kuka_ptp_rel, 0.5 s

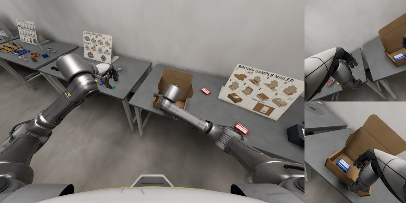R joints 33 24 -49 109 5 -97 71, 617 -108 138, 1 0 -100, 97 -24 1, 61, tips 12 12 134, 25 89 135, 7 89 135, -11 90 131. L joints 32 45 -25 137 32 -93 46, 589 214 338, 20 -5 -98, -96 21 -21, 48, tips 13 -19 134, 25 -83 135, 7 -83 135, -11 -84 131. Torso joints 828. Base. Head 0 50. Camera 133 3 722, 64 0 -77, 0 -100 0

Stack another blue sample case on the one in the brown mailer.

R: PTP_REL {A1 -14.09, A2 20.93, A3 4.90, A4 23.22, A5 10.63, A6 13.47, A7 -15.73}
R: GRIP(60.9)
L: PTP_REL {A1 -0.04, A2 0.05, A3 0.12, A4 -0.14, A5 0.13, A6 0.14, A7 -0.10}
L: GRIP(48.6)
